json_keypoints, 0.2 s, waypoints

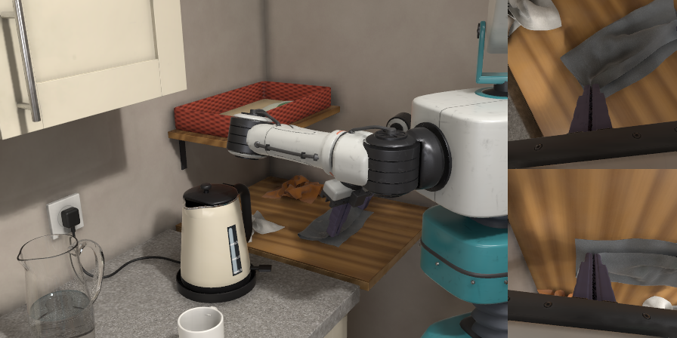R 598 -25 37, 34 22 -92, -54 84 0, 2. L 476 127 36, 39 9 -92, 22 -97 0, 2. Base. Camera -736 741 672, 90 -30 -33, -33 -94 -4
{"right": {"points": [557.9, -51.7, 146.4, 604.4, -34.8, 36.5, 592.4, -16.2, 36.6]}, "left": {"points": [429.6, 116.3, 146.4, 478.5, 116.0, 36.2, 473.5, 137.6, 36.2]}, "base": [0.0, 0.0, 0.000]}

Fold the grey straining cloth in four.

{"right": {"points": [553.8, -55.9, 136.8, 598.6, -41.8, 25.7, 585.2, -21.0, 25.7]}, "left": {"points": [421.6, 110.6, 136.4, 470.7, 109.0, 26.3, 465.2, 132.9, 26.2]}, "base": [0.1, 0.0, 0.000]}
